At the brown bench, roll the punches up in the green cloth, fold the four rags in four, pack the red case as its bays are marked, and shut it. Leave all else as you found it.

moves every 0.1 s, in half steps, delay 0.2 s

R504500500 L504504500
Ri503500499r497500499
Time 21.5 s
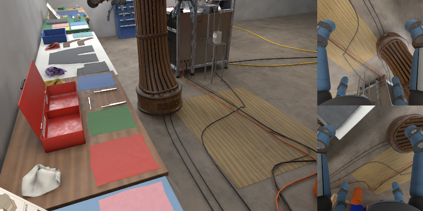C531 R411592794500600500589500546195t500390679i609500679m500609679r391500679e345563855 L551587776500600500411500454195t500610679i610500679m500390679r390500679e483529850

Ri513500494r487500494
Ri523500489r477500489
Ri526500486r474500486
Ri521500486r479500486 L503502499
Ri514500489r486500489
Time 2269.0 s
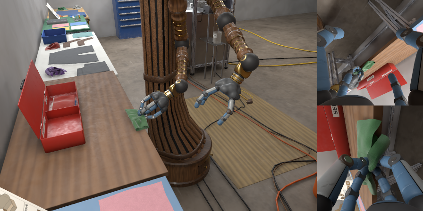C531 R469682537417547469556562445004t500488677i513502673m503512675r488499678e536615657 L558651490443581485529502404159t500589679i590500679m500410679r410500679e593570603

R502502505500500500500t500515491i485498490m497480487r526501482
Rt500511493i489498494m497486491r519501487
R503500503499500502500t500500499i499498501m497499499r504501496
Rt500492502i508498505m497509503r492501501
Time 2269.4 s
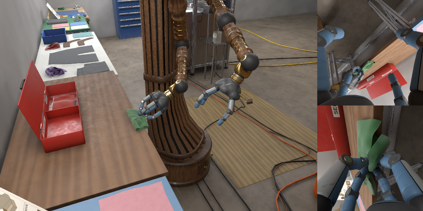C531 R469682537417546469555562445005t500487677i513502674m503512676r488499678e536614657 L558651490443581485529502404159t500589679i590500679m500410679r410500679e593570603

R501498503499500502500i507499505r492501501
R500496504499500502500t500487502i513500504m497514503r487502501
R500496504499500504500t500496500i507500502m499507501r493501500
R500498504499500504500t500494500i510499501m500507501r492500500
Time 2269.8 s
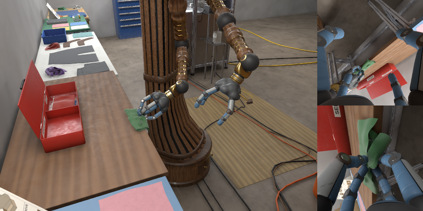C531 R469682537416545469554563444020t500480679i520500679m500520678r480499679e536615657 L558651490443581485529502404159t500589679i590500679m500410679r410500679e593570603

R501502503499500504500t500498500i503500499m500502500r498500500
R503502503498500506500t500493500i506500499m500506500r494500500
R503500503498500506500t500497500i500500499m500502500r498500500
R503500503499500504500t500493500i506500500m500507500r493500500
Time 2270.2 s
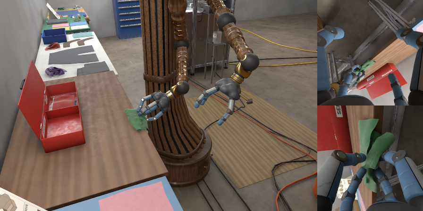C531 R469682537415542469553564444034t500473679i529500680m500527679r473500679e535614657 L558651490443581485529502404159t500589679i590500679m500410679r410500679e593570603

R503502503499500504500t500498500i502500500m500503500r497500500
R503502503498500506500t500493500i507500500m500508500r492500500
R503500503t500498500i502500500m500503500r497500500
R507500505499500504500t500493500i507500500m500507500r493500500
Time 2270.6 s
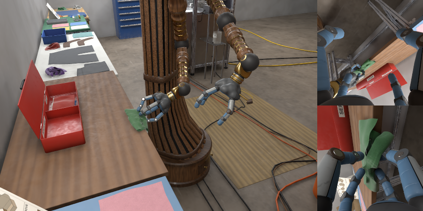C531 R470682538413538468550565443046t500467679i533500679m500533679r467500679e535615656 L558651490443581485529502404159t500589679i590500679m500410679r410500679e593570603

R510500508t500498500i503500500m500503500r497500500
R512502509t500493500i508500500m500507500r493500500
R511500506t500498500i503500500m500503500r497500500
R511500506t500493500i507500500m500507500r493500500e509500499
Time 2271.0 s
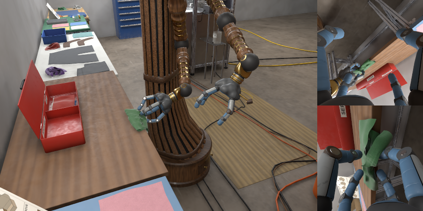C531 R472682538412536468548566443058t500461679i539500679m500539679r461500679e535615656 L558651490443581485529502404159t500589679i590500679m500410679r410500679e593570603

R512500507t500498500i502500500m500503500r497500500
R512500507t500493500i507500500m500507500r493500500
R512500509497500501500t500498500i503500500m500503500r498500500
R512500509t500493500i507500500m500507500r493500500
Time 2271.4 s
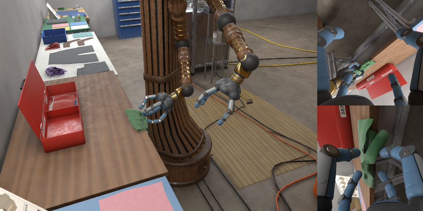C531 R475683539412536468548566443070t500455679i544500679m500545679r455500679e536614657 L558651490443581485529502404159t500589679i590500679m500410679r410500679e593570603

R511500506t500493500i507500500m500507500r493500500
hold
R501500503i504500500r496500500
hold
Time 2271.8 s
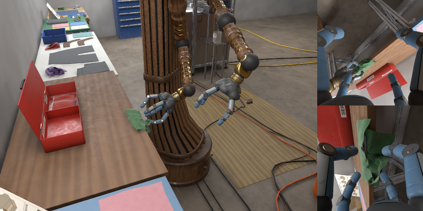C531 R477683540412535467548566442083t500448679i551500679m500551679r449500679e536614658 L558651490443581485529502404159t500589679i590500679m500410679r410500679e593570603

Rm500501500
hold
hold
hold
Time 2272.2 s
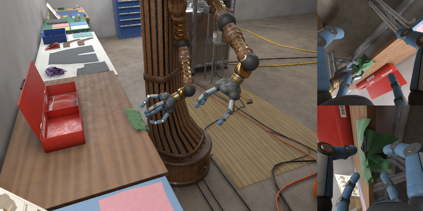C531 R477683540412535467548566442089t500446679i555500679m500554679r445500679e536614658 L558651490443581485529502404159t500589679i590500679m500410679r410500679e593570603

hold
hold
hold
hold
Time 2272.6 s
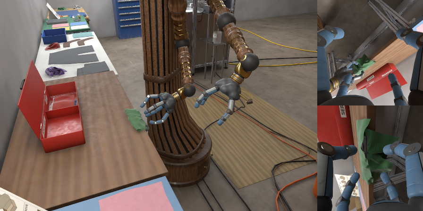C531 R477683540412535467548566442089t500446679i555500679m500555679r445500679e536614658 L558651490443581485529502404159t500589679i590500679m500410679r410500679e593570603

hold
hold
hold
hold
R500500500499500502500t500496500i504500500m500504500r496500500
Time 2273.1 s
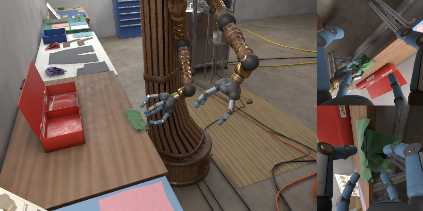C531 R477683540412535467548566442089t500446679i555500679m500555679r445500679e536614658 L558651490443581485529502404159t500589679i590500679m500410679r410500679e593570603

R501504498499500504500t500497500i503500500m500503500r498500500
R501506498499500504500t500493500i507500500m500507500r493500500
R501506498499500504500t500498500i502500500m500502500r498500500
R501506498t500494500i507500500m500507500r493500500
R501506498499500504500t500498500i502500500m500503500r497500500
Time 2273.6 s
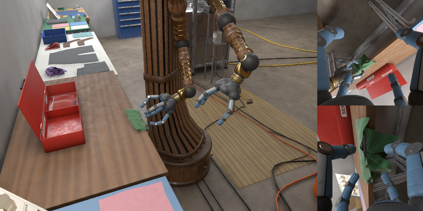C531 R478684540412533467547566442097t500442679i558500679m500558679r442500679e536615656 L558651490443581485529502404159t500589679i590500679m500410679r410500679e593570603

R499506497t500493500i507500500m500508500r492500500
R500506496499500504500t500498500i502500500m500502500r498500500
R501506498499502504500t500493500i507500500m500507500r493500500
R501506498499500504500t500498500i503500500m500502500r498500500
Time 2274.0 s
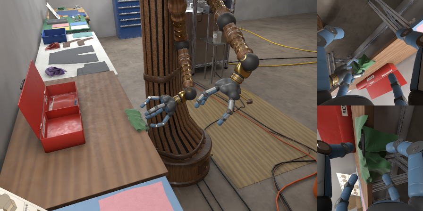C531 R478685538411531467545567441108t500436679i563500679m500564679r436500679e535616654 L558651490443581485529502404159t500589679i590500679m500410679r410500679e593570603

R499506497499500504500t500493500i508500500m500507500r493500500
R499506497t500498500i503500500m500502500r498500500
R501504498499500502500t500493500i507500500m500507500r493500500
R501506498499500504500t500498500i502500500m500503500r497500500
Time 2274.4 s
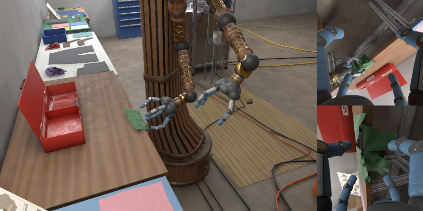C531 R478687537410527467543568440118t500431679i569500679m500569679r431500679e535618652 L558651490443581485529502404159t500589679i590500679m500410679r410500679e593570603

R501506496499500504500t500493500i507500500m500508500r492500500
R500506496499500504500t500498500i503500500m500503500r497500500
R494508498t500493500i507500500m500507500r493500500
R488510498497500501500t500497500i503500500m500503500r497500500
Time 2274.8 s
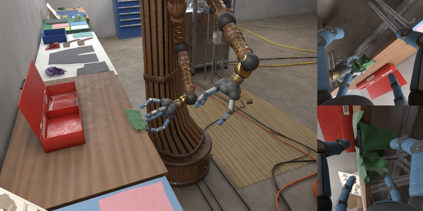C531 R478688536409525467541569440130t500425679i574500679m500575679r425500679e534619650 L558651490443581485529502404159t500589679i590500679m500410679r410500679e593570603

R485512499499500504500t500493500i507500500m500507500r493500500
R485512499499500504500t500498500i503500500m500502500r497500500
R486512497t500493500i507500500m500507500r493500500
R486512497499500502500t500493500i507500500m500507500r493500500
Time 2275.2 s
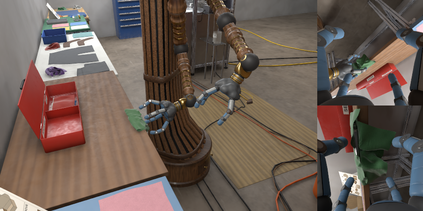C531 R476691535408522467539569439142t500419679i580500679m500581679r419500679e533620647 L558651490443581485529502404159t500589679i590500679m500410679r410500679e593570603

R481506495e502506488
R475500493
R471496491
R471496491
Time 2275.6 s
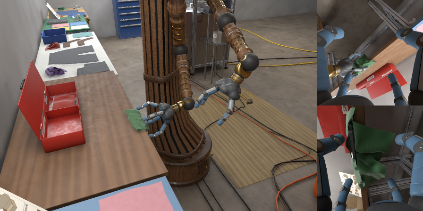C531 R473693534408521467538569439157t500411679i588500679m500588679r412500679e532622645 L558651490443581485529502404159t500589679i590500679m500410679r410500679e593570603

R470498493
R470498493
R471498491
R473496492t500502500i499500500m500499500r502500500
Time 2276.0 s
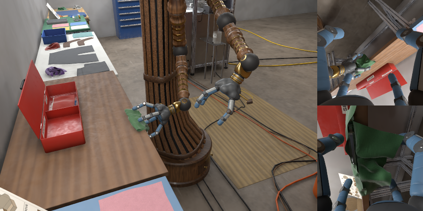C531 R467693532408521467538569439159t500411679i589500679m500589679r411500679e532623644 L558651490443581485529502404159t500589679i590500679m500410679r410500679e594570603

R484494496t500505500i497500500m500497500r503500500
R496490500t500508500i492500500m500492500r509500500
R500490504t500502500i497500500m500497500r503500500
R500490504t500501500i496500500m500497500r504500500
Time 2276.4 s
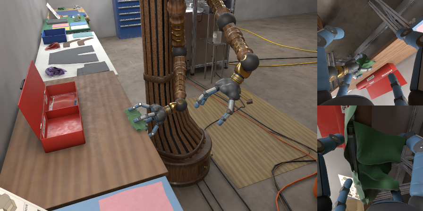C531 R461692530408521467538569439156t500413679i588500679m500588679r412500679e530623642 L558651490443581485529502404159t500589679i590500679m500410679r410500679e594570603

R499490504t500498500i499500500r500500499
R499490502t500502500i497500500m500497500r502500500
R499490502t500499500i499500500m500500499
R501490503t500504500i493500500m500494500r507500500
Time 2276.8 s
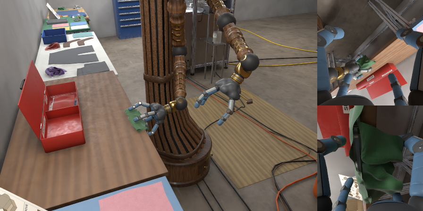C531 R462690530408521467538569439148t500416679i583500679m500583679r418500679e531623643 L558651490443581485529502404159t500589679i590500679m500410679r410500679e594570603

R501490503t500502500i499500500m500499500r502500500
R499490502t500505500i496500500m500495500r504500500
R499490502t500504500i497500500
R499490502e508498501
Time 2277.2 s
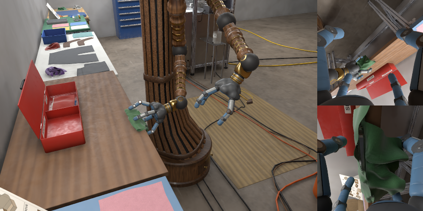C531 R462689530408521467538569439142t500418679i579500679m500580679r422500679e531622644 L558651490443581485529502404159t500589679i590500679m500410679r410500679e594570603

Rt500503500
Rt500501500i496500500m500495500r505500500
Ri500500499m500499500r501500500
Rt500502500i496500500m500495500r505500500
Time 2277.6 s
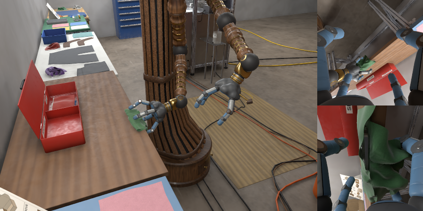C531 R462687530408521467538569439135t500423679i576500679m500577679r423500679e532622645 L558651490443581485529502404159t500589679i590500679m500410679r410500679e593570603

Rt500502500i499500500m500499500r501500500
R501494503i496500500m500497500r503500500
R501490503t500505500i491500500m500492500r508500500
R504490506t500501500i499500500m500499500r501500500
R508492507t500505500i495500500m500494500r506500500
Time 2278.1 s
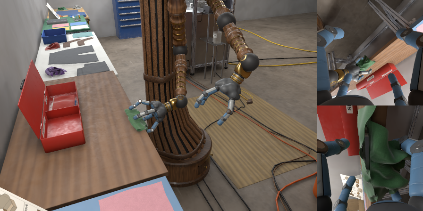C531 R462686530408521467538569439128t500425679i572500679m500572679r428500679e532622645 L558651490443581485529502404159t500589679i590500679m500410679r410500679e593570603

R512494507t500501500i503500500m500503500r497500500
R512492507t500502500i502500500m500502500r498500500
R512492507
R512494507t500501500i500500499m501500500r499500500
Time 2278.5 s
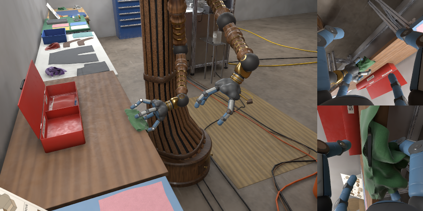C531 R464685531408521467538569439120t500429679i569500679m500569679r431500679e532621646 L558651490443581485529502404159t500589679i590500679m500410679r410500679e593570603

R512494507i499500500m500499500r501500500
R512494507
R509488505
R502480505
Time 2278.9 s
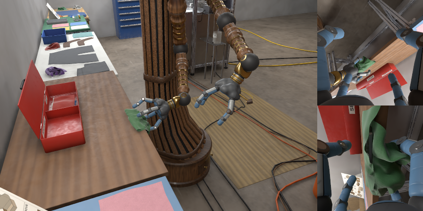C531 R467684532408521467538569439121t500430679i570500679m500570679r430500679e533620648 L558651490443581485529502404159t500589679i590500679m500410679r410500679e593570603

R500478504
R501478503
R499478502
R499478502
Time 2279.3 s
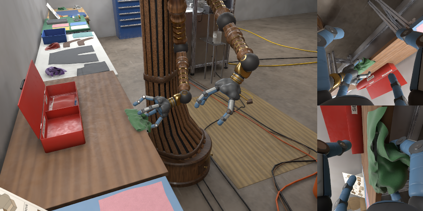C531 R468680532408521467538569439121t500430679i569500679m500570679r430500679e533619649 L558651490443581485529502404159t500589679i590500679m500410679r410500679e593570603

R501478503e509496505
R503482503
R504484506
R504484506
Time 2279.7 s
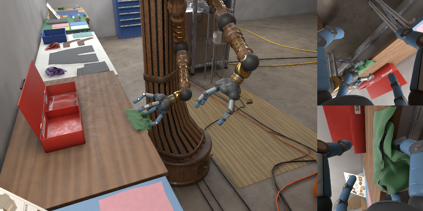C531 R469676532408521467538569439121t500430679i569500679m500570679r430500679e534618651 L558651490443581485529502404159t500589679i590500679m500410679r410500679e593570603

R503484503
R503482503t500499500i502500500m500501500r499500500
R501482503
R497482501t500498500i503500500m500502500r497500500
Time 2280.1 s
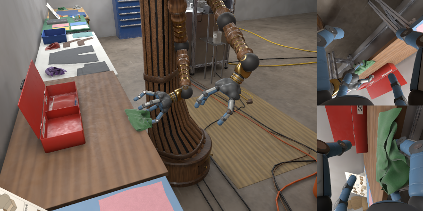C531 R469672533408521467538569439121t500430679i570500679m500570679r430500679e535617652 L558651490443581485529502404159t500589679i590500679m500410679r410500679e593570603

R496482500499500497500m500502500
R497482503t500498500i502500500m500503500r497500500
R497482503t500498500
R496482500501500498500t500497500i502500500m500503500r497500500
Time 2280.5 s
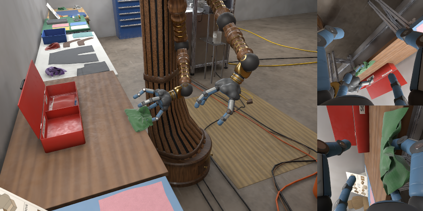C531 R469669533408522467539569438124t500428679i572500679m500572679r428500679e535617654 L558651490443581485529502404159t500589679i590500679m500410679r410500679e593570603

R494486500501500496500r498500500
R489488500501500496500t500498500i503500500m500502500r497500500
R487488500501500496500i502500500r498500500
R486486497502500494500t500498500i503500500m500502500r497500500e510500497
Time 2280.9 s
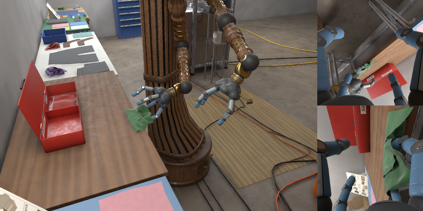C531 R468666532409524467540568439130t500425679i574500679m500575679r426500679e535616655 L558651490443581485529502404159t500589679i590500679m500410679r410500679e593570603

R486488497502500494500m500502500r498500500
R487488500502500494500t500497500i502500500m500503500r498500500
R486490497503500493500t500498500
R484492496503500493500t500498500i502500500m500502500r498500500
